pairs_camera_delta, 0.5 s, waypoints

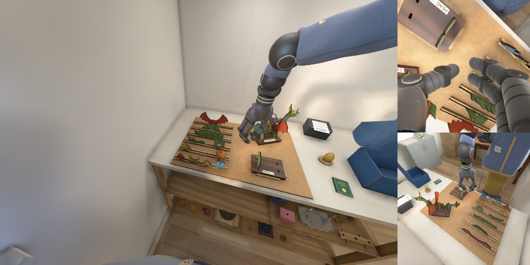R 240 24 617, -5 77 63, -96 15 -25, 15, tips 0 -19 176, 15 18 178, -15 18 178. Base. Camera 581, 0 -77 -64

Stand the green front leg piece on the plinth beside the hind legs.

position x=-84 y=-45 z=+33 rotation rx=+0.5 ry=-24.7 rz=-21.7 grip=+1 thumb thumb_x=+0 thumb_y=+0 thumb_z=+0 index index_x=+0 index_y=+0 index_z=+0 middle middle_x=+0 middle_y=+0 middle_z=+0 | base forward=+0 left=+0 turn_left=+0.0
